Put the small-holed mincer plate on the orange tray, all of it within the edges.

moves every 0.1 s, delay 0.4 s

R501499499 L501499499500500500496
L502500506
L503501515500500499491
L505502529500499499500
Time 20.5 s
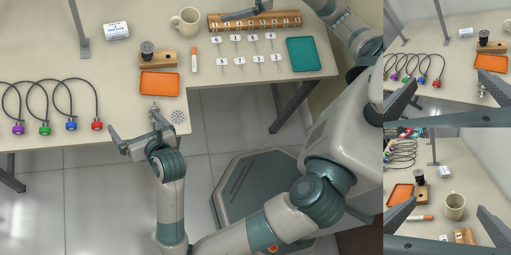C568 R561788482418557505512509599128e679806485 L487781366459560568589512544128e527801263

L507504542500499498491
L509505552500499498500
L510506559499499497490
L511506562499498497500
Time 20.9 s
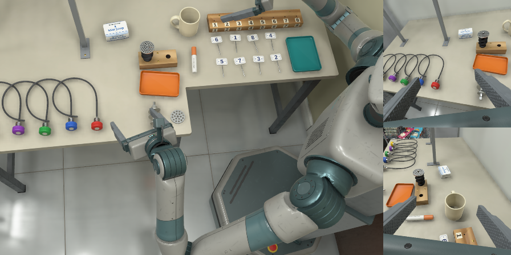C568 R561788482418557505512509599128e679806485 L487781369459561568589511544115e527801265

L511506563500498497490
L511507563500498497500e501504564
L510508563500499497491e504503562
L510509563500499497500
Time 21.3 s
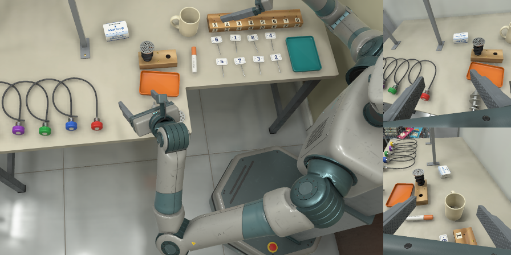C568 R561788482418557505512509599128e679806485 L490783388460563567589509545096e523803283

L509511562500499497500
L509513562500498497500
L508515561500498498500
L506518557500498498500
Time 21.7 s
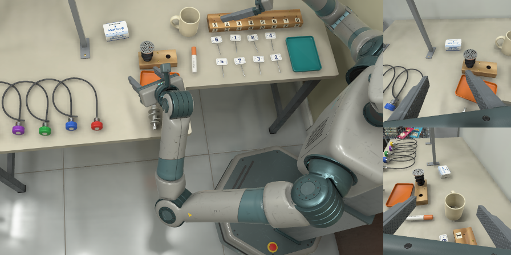C568 R561788482418557505512509599128e679806485 L493786411461565566588505547077e522804306

L504521551500499498500
L501522539500499498500
L500522527
L499517514501499499500
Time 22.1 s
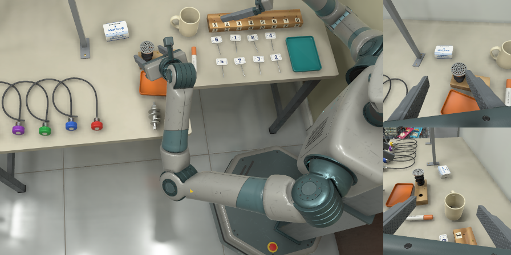C568 R561788482418557505512509599128e679806485 L496792433462567564587502549077e525803325

Le507506504
L499502500
hold
L500499499
